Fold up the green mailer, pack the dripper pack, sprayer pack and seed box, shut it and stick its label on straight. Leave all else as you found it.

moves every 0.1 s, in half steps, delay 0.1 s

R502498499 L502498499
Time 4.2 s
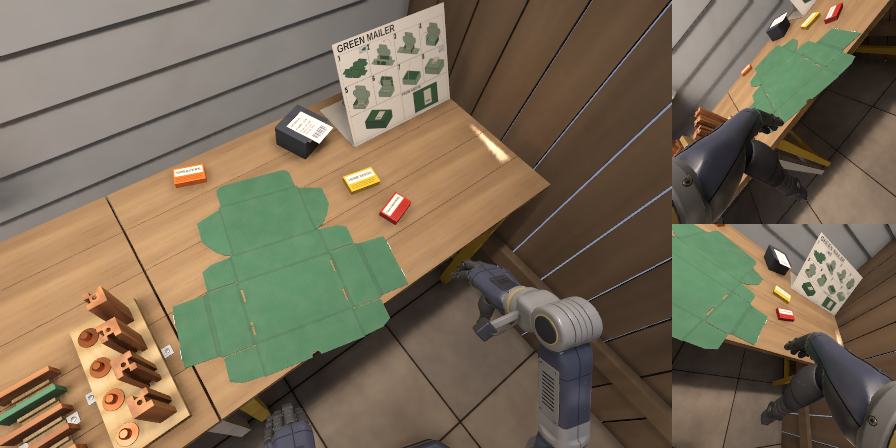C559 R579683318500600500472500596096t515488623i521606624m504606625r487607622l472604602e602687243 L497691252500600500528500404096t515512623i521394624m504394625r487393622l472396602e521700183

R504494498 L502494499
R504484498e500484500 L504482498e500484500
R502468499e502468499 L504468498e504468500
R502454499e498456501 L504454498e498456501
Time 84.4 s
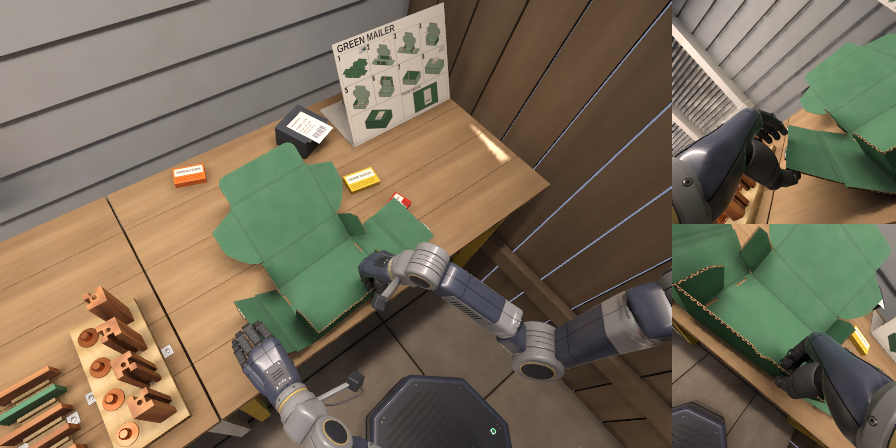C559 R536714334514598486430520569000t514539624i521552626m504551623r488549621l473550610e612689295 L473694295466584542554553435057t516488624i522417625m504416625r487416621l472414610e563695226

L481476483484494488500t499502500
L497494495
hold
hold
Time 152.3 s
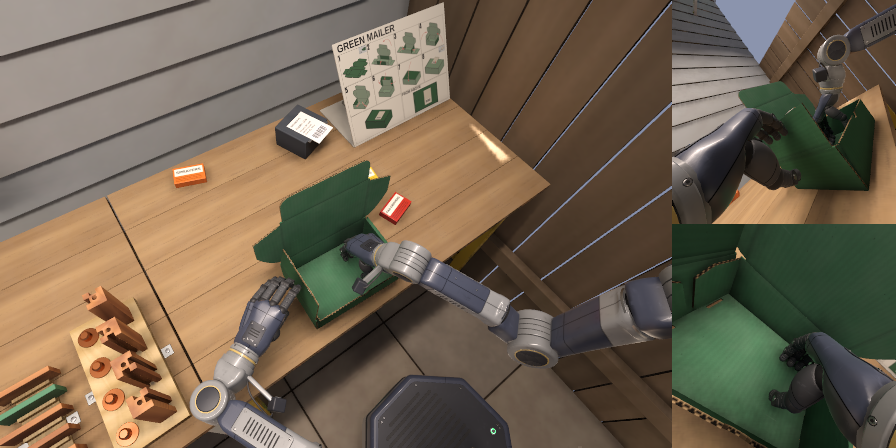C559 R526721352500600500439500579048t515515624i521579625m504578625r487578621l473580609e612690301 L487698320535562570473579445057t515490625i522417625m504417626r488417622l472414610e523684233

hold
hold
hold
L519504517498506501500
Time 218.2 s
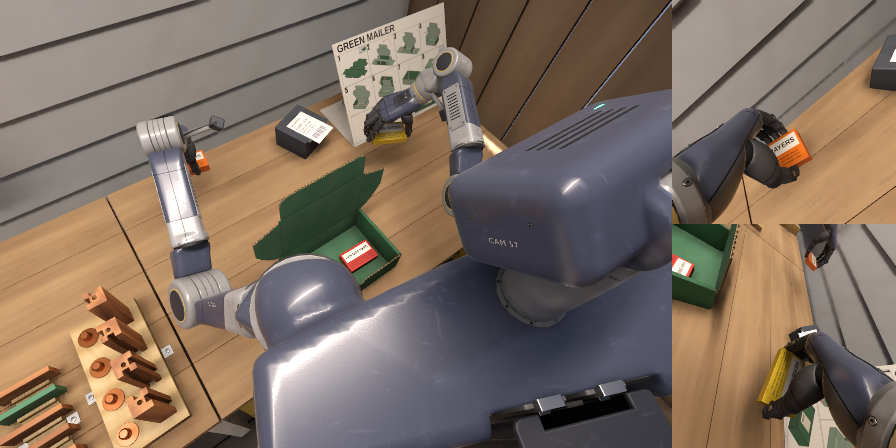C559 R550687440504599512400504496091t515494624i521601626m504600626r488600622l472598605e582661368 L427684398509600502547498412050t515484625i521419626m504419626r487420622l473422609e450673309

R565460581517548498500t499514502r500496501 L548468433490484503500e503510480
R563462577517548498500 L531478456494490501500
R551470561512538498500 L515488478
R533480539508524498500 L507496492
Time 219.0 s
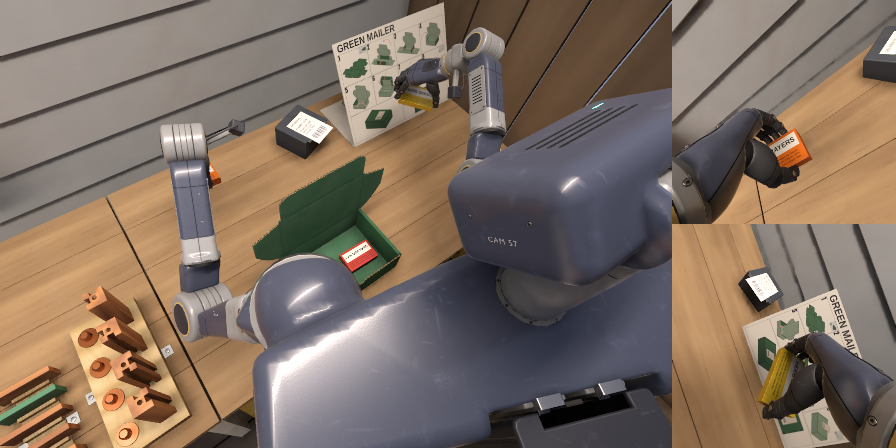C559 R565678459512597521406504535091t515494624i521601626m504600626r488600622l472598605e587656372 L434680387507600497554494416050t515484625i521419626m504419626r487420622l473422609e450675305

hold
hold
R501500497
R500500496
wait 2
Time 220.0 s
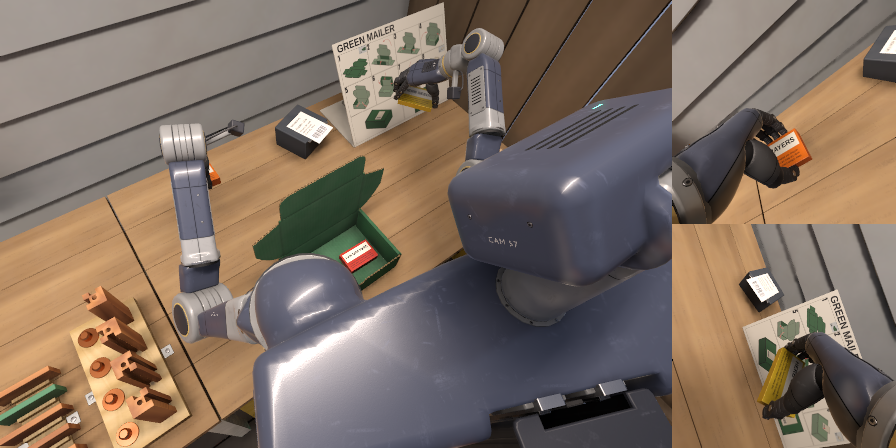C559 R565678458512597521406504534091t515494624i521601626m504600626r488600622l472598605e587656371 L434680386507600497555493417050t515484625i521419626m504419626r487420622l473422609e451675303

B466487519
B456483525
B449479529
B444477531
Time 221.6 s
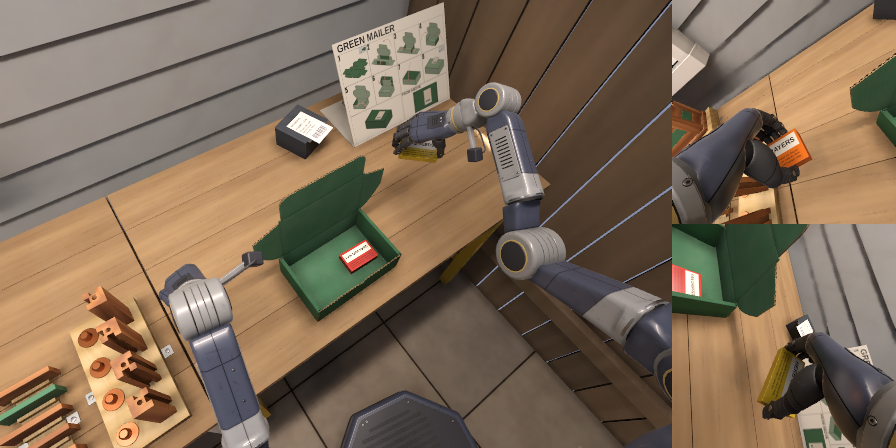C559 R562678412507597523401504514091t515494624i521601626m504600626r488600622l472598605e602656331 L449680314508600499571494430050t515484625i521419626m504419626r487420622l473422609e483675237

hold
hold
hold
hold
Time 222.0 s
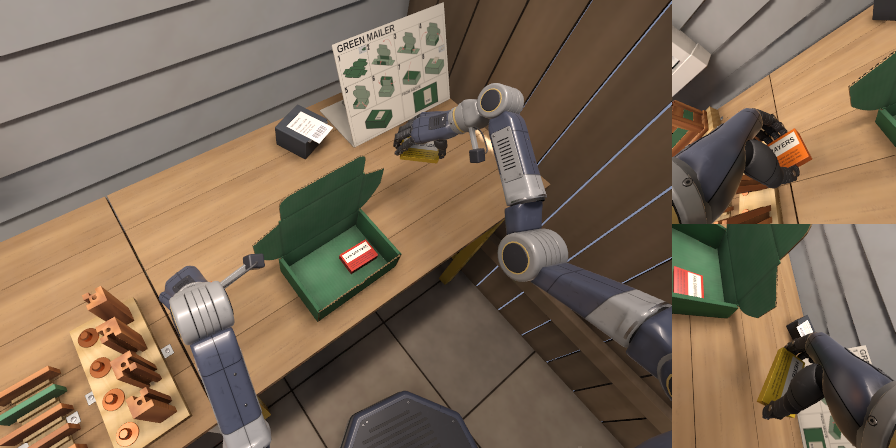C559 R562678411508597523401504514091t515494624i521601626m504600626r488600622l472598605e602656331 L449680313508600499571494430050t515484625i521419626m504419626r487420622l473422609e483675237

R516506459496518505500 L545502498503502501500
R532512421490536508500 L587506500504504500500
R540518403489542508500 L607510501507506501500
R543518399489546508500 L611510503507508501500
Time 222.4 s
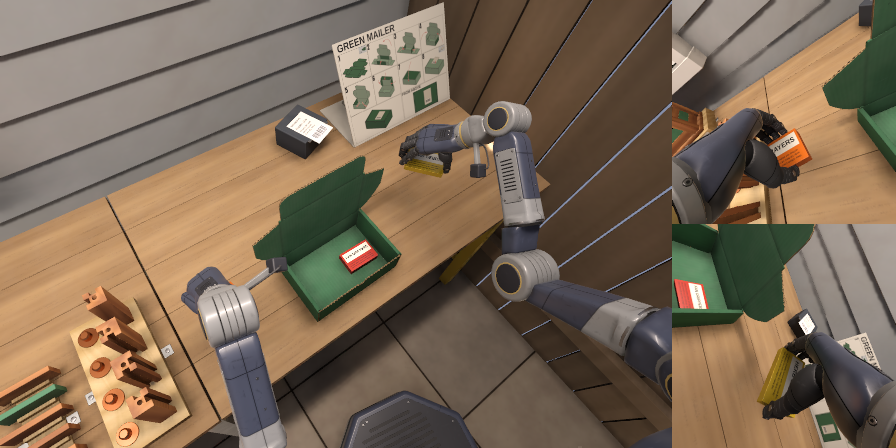C559 R567680398507598517406501534091t515494624i521601626m504600626r488600622l472598605e602670320 L464681314507600502569496428050t515484625i521419626m504419626r487420622l473422609e490681236

R544522396487548509500 L614512504506508499500e544528497
R542522397487548509500 L614514504504506500500
R542522397487548509500t500513502i500492502m500497500r499496501 L612514505504506500500
R544520396487548509500 L612512505506508499500
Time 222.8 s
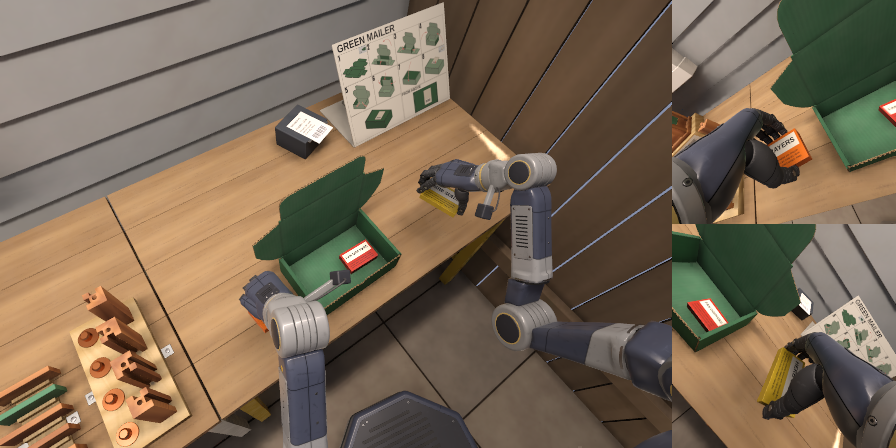C559 R576685375503600507424498565091t515494624i521601626m504600626r488600622l472598605e606685301 L489684315507600506565500424050t515484625i521419626m504419626r487420622l473422609e501687235

R536516416488538507500 L614512504506508499500
R524510444491524505500 L614512504506506499500e540516499
R511506471495512503500 L598516521505506497500e519506510
L575520546504504498500e497496529
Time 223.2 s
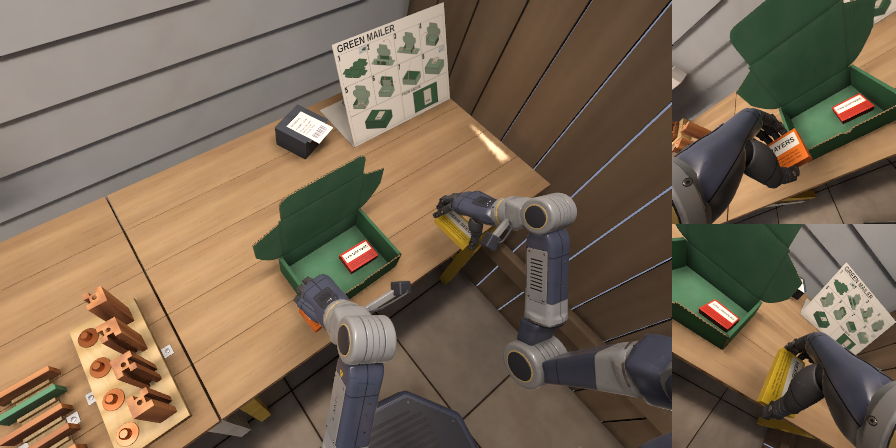C559 R581688361499600501439499579092t515494624i521601626m504600625r487599622l472598605e611690290 L513687317509599511562503421050t515484625i521419626m504419626r487420622l473422609e509691235

L551524563e479486546
R500500500499500498500 L531526574
L516516555
L504504520
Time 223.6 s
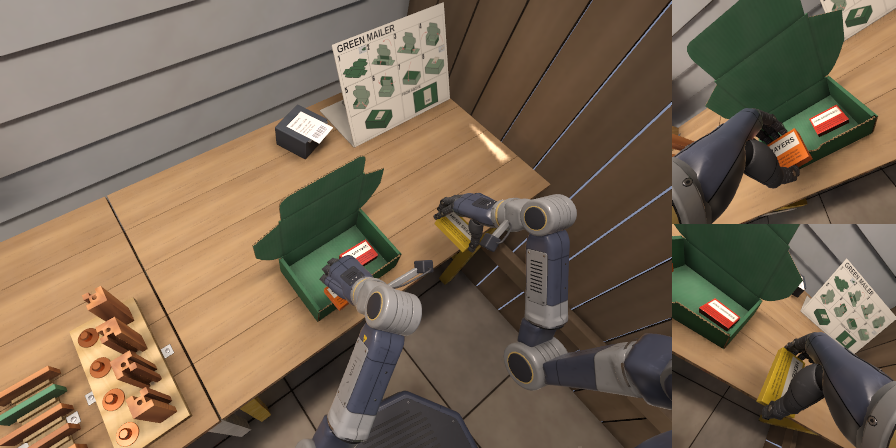C559 R581688362500600500439500579092t515494624i521601626m504600625r487599622l472598605e611690290 L521693331509599510561503421050t515484625i521419626m504419626r487420622l473422609e505687246

L500498500
hold
hold
hold
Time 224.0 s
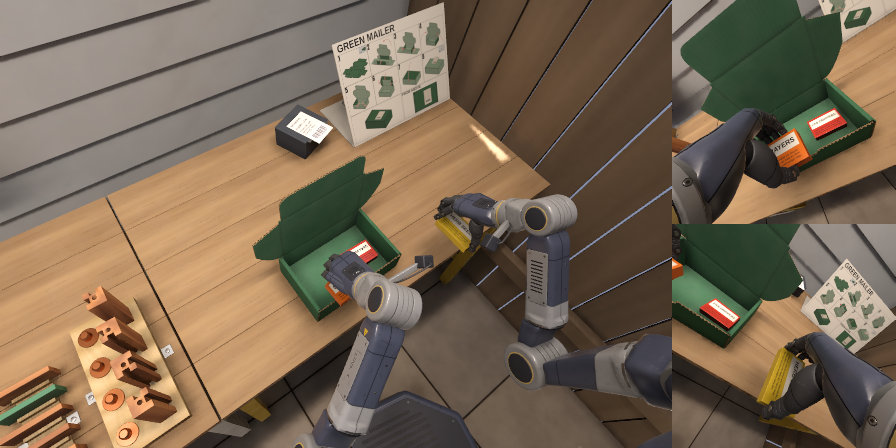C559 R581688361500600500439500579092t515494624i521601626m504600625r487599622l472598605e611690290 L521692331509599511561503421050t515484625i521419626m504419626r487420622l473422609e505687246

L499500498
R500498500 L498500496
L498500496
Rt498513502r501497501 Lt498486497i499508499r501503499
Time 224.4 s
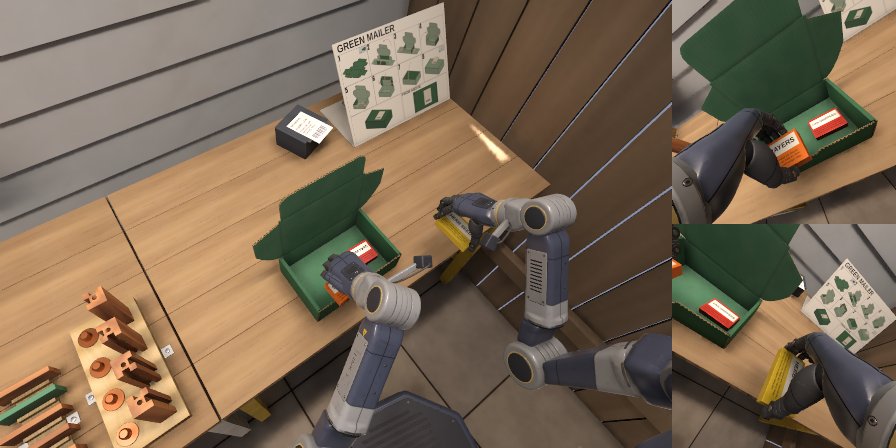C559 R581688362500600500439500579092t515494624i521601626m504600625r487599622l472598605e611690290 L520693331509599511561503421050t515484625i521419626m504419626r487420622l473422609e505688245

hold
hold
L479514528
L458528553
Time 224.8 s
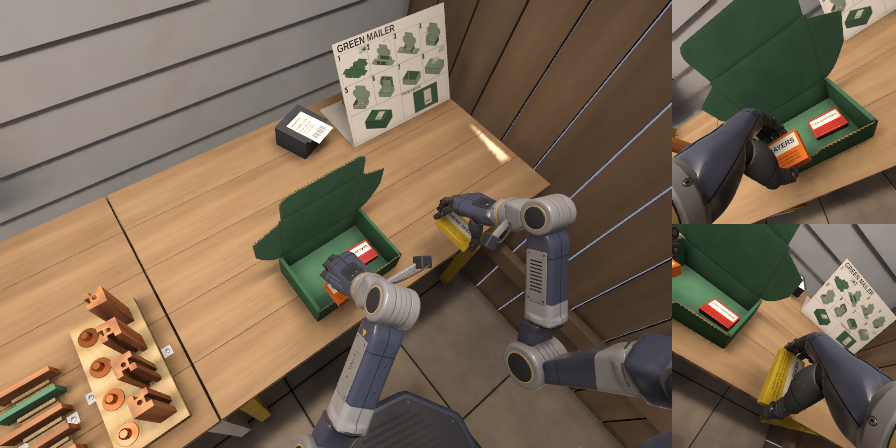C559 R581688362500600500439500579092t514494624i521601626m504600625r488600623l472598605e611690290 L518694334509599511561503421050t514485624i520420625m504419626r488420621l473422609e505687246

Rt500513502r500498500 L457536551t501486498i500506500r501502500
L466542542
R501500497 L477548529
L486552517e503506489
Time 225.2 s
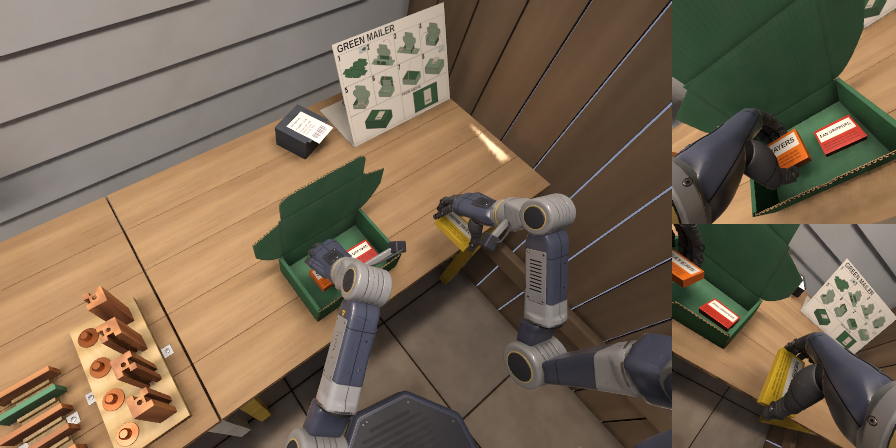C559 R580688362500600500439500579092t514494624i521601626m504600625r488600622l472598605e611690290 L511704344509599510561503421050t514484624i520419626m504419626r489419621l473422609e503686247

L491556509e506508485
Rt501513502r500497501 L492554507e510508485
L496542502501500502500e509506488
L498530501
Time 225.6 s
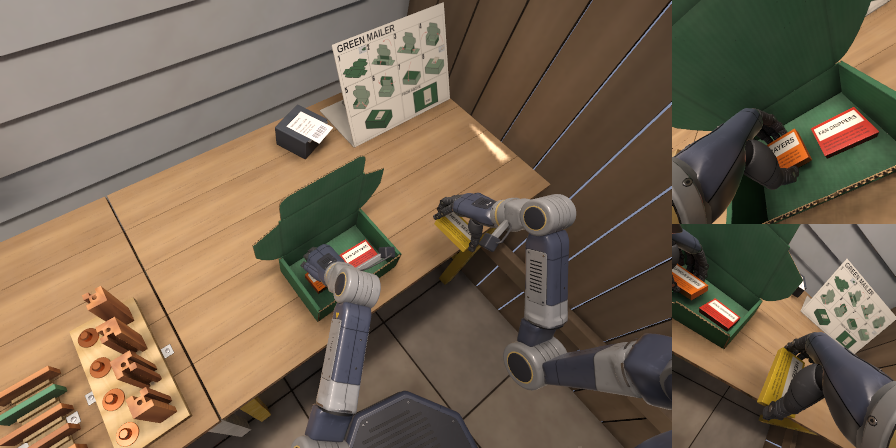C559 R580688362500600500439500579092t515494624i521601626m504600625r488600623l472598605e611690290 L509715345509599511561503421050t514484624i520419626m504419626r489419621l473422609e505688244

L502524499
L502520499
L502512499
L501502497t502486498i500507499m501504499r499502500
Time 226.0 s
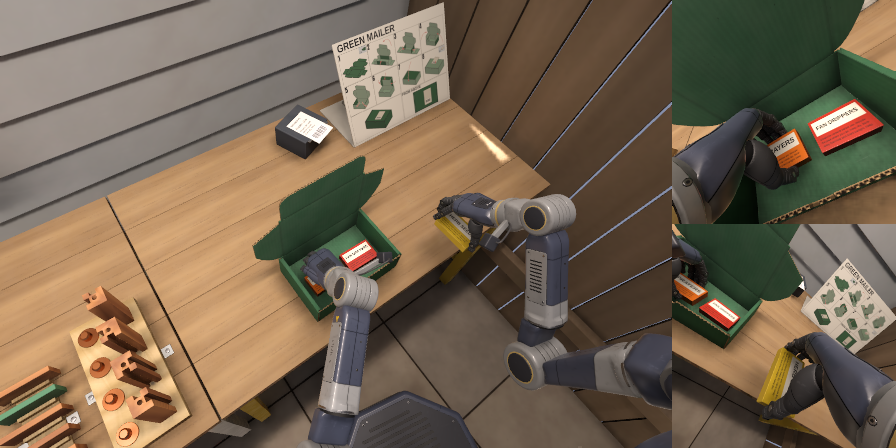C559 R580688362500600500439500579092t515494624i521601626m504600625r488600623l472598605e611690290 L509720346509599511561504421050t514484624i520419626m504419626r489419621l473422609e506688243

Ri500492502r500498500
hold
hold
hold
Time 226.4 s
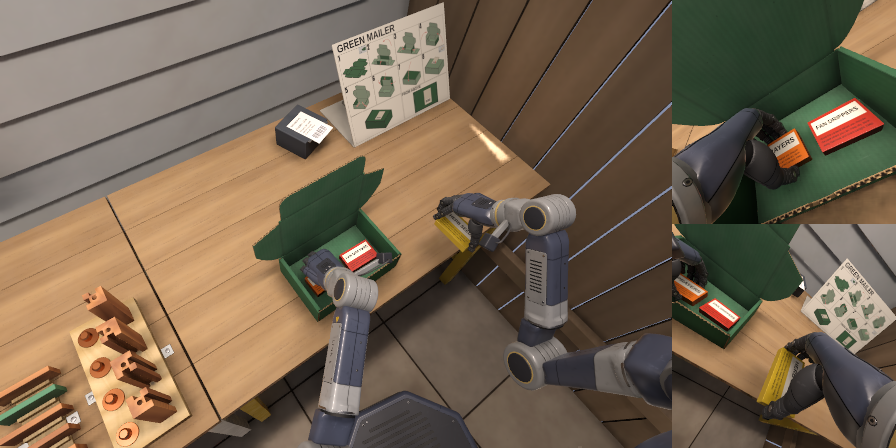C559 R580688362500600500439500579092t515494624i521601626m504600625r488600622l472598605e611690290 L509720345509599511561503421050t515485624i521419625m504419625r488420622l473422609e506689243

L502498499
R503496496
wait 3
Lt500493500i500504500m500502500r500501500
Lt499500500i500501500m500501500r500500501
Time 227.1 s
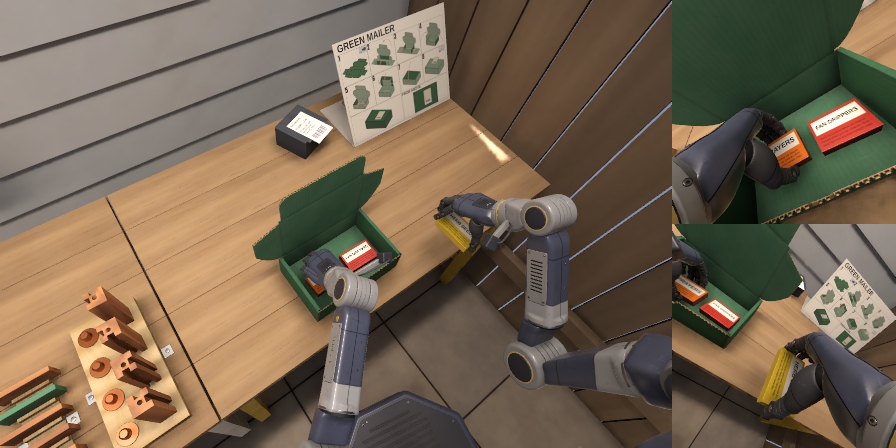C559 R581688361500600500439500579092t515494624i521601626m504600625r488600622l472598605e611690290 L509720346509599511561503421050t515485624i521419625m504419625r488420622l473422609e506688243

Lt500501500i500498500m500498500r500498500l500498500
Lt500502500i500497500m500497500r500497500l500497500
Lt500503500i500496500m500496500r500496499l500495500
Lt500506500i500496500m500496500r500496500l500492500
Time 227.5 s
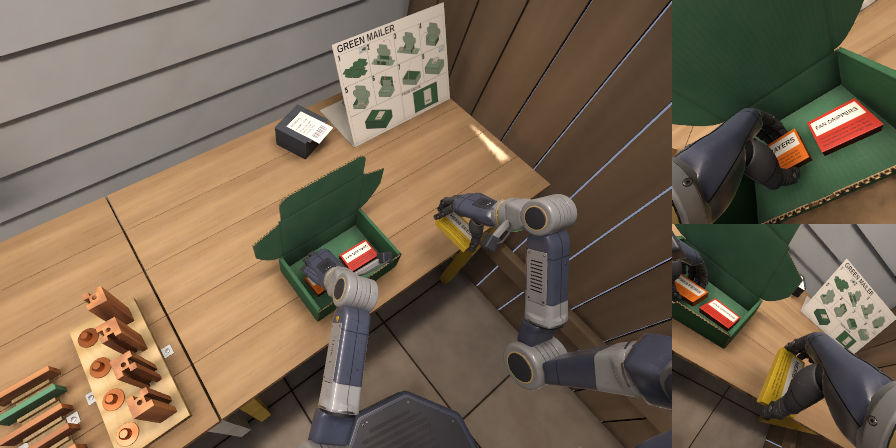C559 R581688361500600500439500579092t515494624i521601626m504600625r488600622l472598605e611690290 L509719346509599511561503421055t515487624i521417625m504417625r488417622l473420609e506688243

Lt500504500i500499500m500498500l500495500
hold
Ll500498500
Ll500498500
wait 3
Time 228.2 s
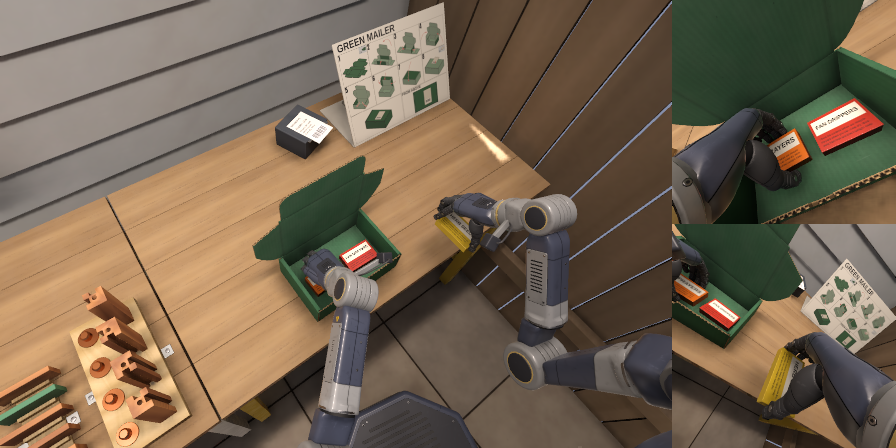C559 R581688361500600500439500579092t515494624i521601626m504600625r488600622l472598605e611690290 L509719346509599511561503421062t515492624i521415625m504414625r488414622l473412609e506688243

hold
L503484496
L503458496
L504436495
L507424492
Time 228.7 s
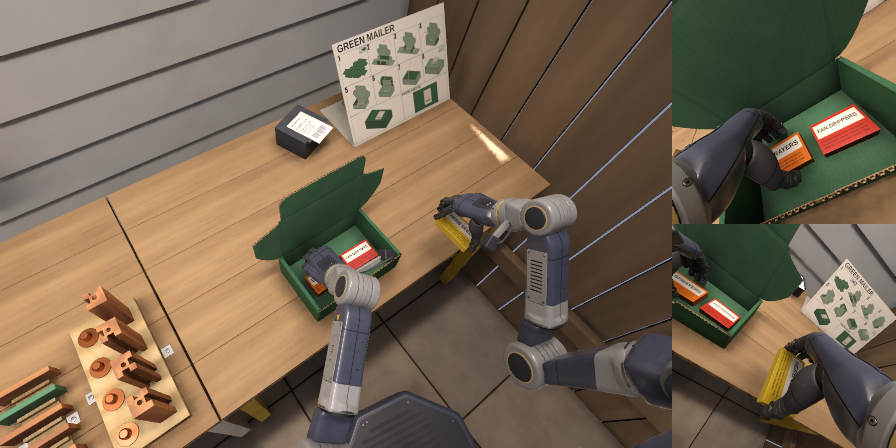C559 R581688361500600500439500579092t515494624i521601626m504600625r488600622l472598605e611690290 L509712345509599511561504421062t515492624i521415625m504414625r488414622l473412609e505687245

L518422479e480486518
L531424460
R489500492 L529430441501502502500t500495500i500505500m500505500r500505500l500505500
R468500483 L515438428504506503500
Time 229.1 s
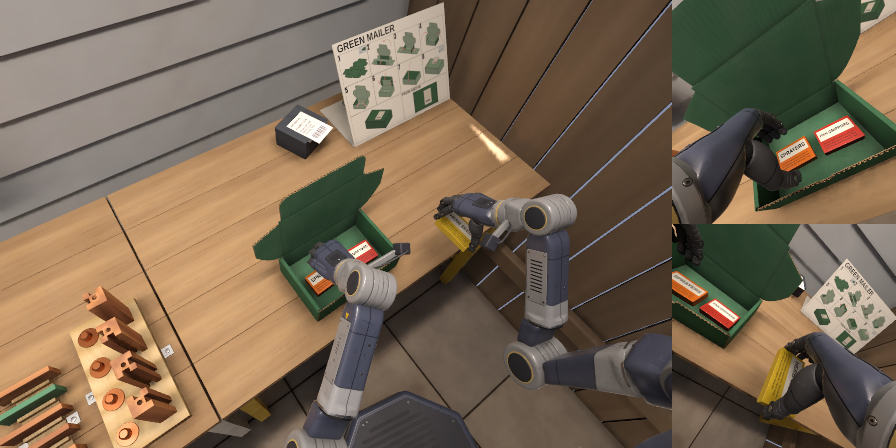C559 R580688361500600500439500579092t515494624i521601626m504600625r488600622l472598605e611690289 L514695337508599512560505420060t515491624i521416625m504415625r488415622l473414609e503686246

R443500470 L489452417507510505500t500495500i500505500m500505500r500505500l500505500
R418502458 L459464408510514506500t500501500i501500500m500501500r500504500l500503500
R401502452t501513502i500491502m499497500e477498483 L439468410513516507500t500496500i500502500m500502500r500506500l500506500e567530413
R398502451 L427468421514512504500t500498500i500504500m500504500r500503500l500503500
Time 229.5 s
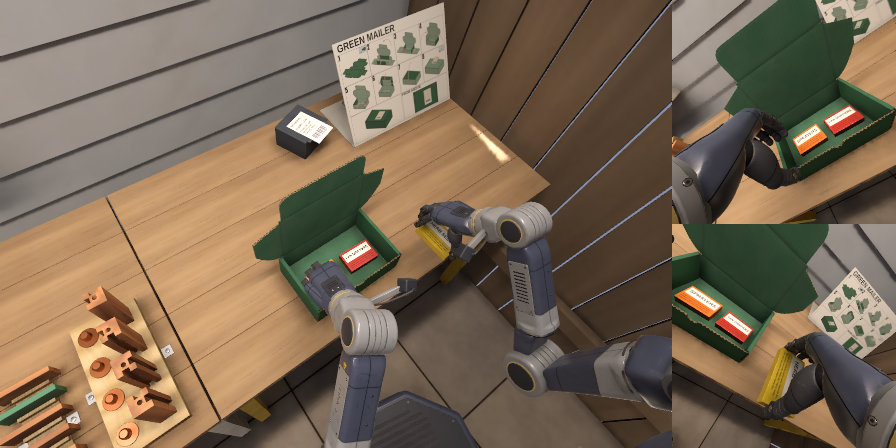C559 R563689353500600500439500579092t515494624i521601626m504600625r488600622l472598605e608690286 L507686319506598519552514416052t515487624i521420626m504420626r488422622l473420609e514692229

R397506454 L416472439512506498500t500496500i500505500m500505500r500503500l500503500
R399514457 L404474457510500490500t500496500i500504500m500505500
R410518465 L415476474507496487500m500501500
R431516474 L448484485504498491500t500491499i500505499m500502499
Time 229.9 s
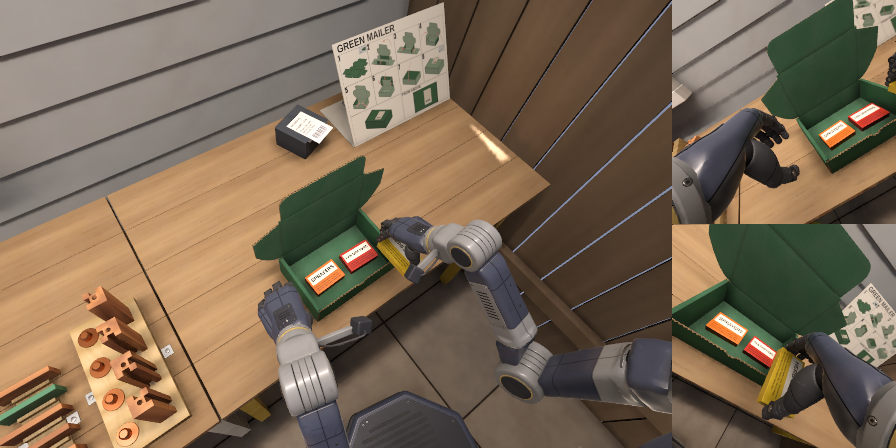C559 R541691345501600500439501579091t516493624i521600626m504600625r488600622l472598605e602689285 L487680310511596527552517416042t515482624i521425626m504425625r488425622l473423609e514693225

R459510484 L479492491t500498500i500502500m500501500
R486502492 Li500499500
Li500498500
L504498500500498500500i500499500
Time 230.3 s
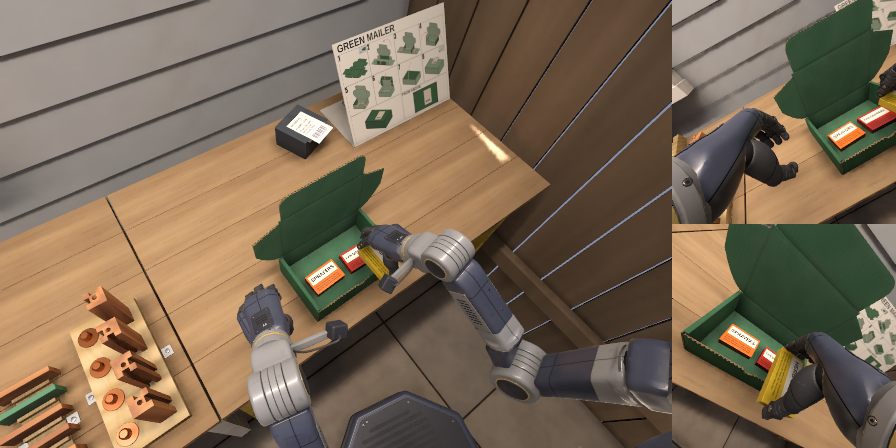C559 R535693342500600500439500579091t516493624i521600626m504600625r488600622l472598605e601688285 L485679308513595528552517417038t515479624i521426625m504426625r488425622l473423609e513692224

Lt500501500
Rt499514502m500497500
hold
hold
R504498500
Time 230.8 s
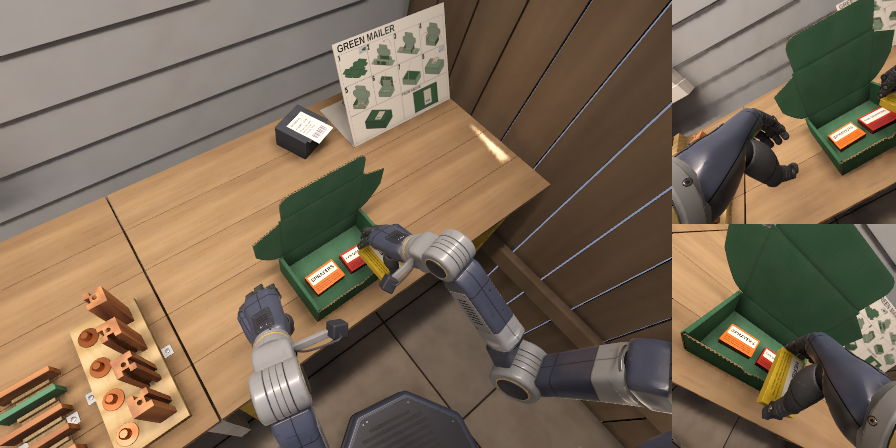C559 R535693343500600500439500579091t515494624i521600626m504600625r488600622l472598605e601688285 L484679309513595528553517417039t515480624i521426625m504426625r488425622l473423609e513692224

hold
hold
hold
R480514527
R458530553
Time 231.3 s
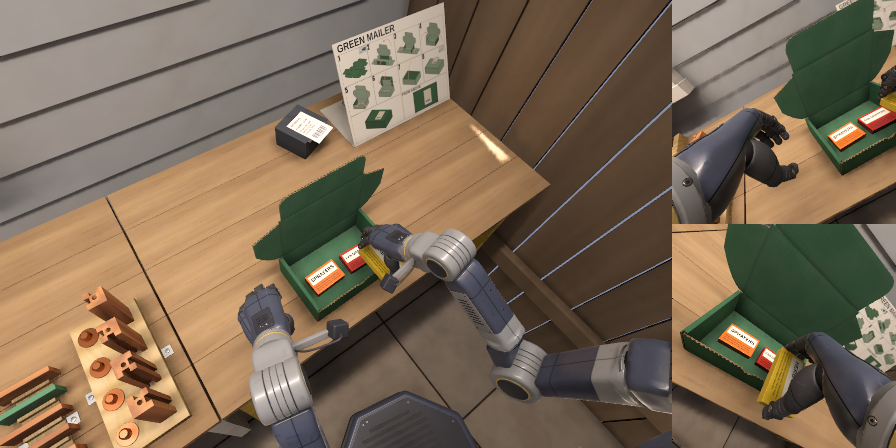C559 R534693343500600500439500579091t515494624i521600626m504600625r488600622l472598605e600687286 L485679309513595528553517417039t515480624i521426625m504426625r488425622l473423609e513692224

R458538553
R467540541
R480546529
R485550519
